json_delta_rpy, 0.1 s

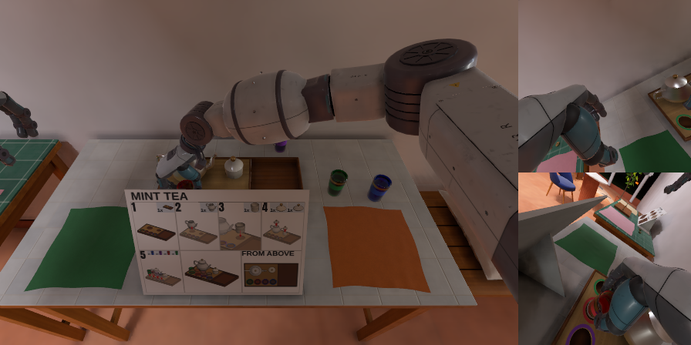R 600 221 116, 0 -12 -99, 0 99 -12, 46, tips 21 24 153, 30 89 154, 6 92 154. L 557 537 343, -1 -1 -100, -99 -13 1, 70, tips 22 -13 154, 30 -103 154, 6 -103 154. Base. Head 0 49. Camera 135 0 724, 66 0 -75, 0 -100 0

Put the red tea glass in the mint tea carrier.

{"right": {"position": {"x": 0.1, "y": 0.4, "z": -2.3}, "grip": 0.26}}
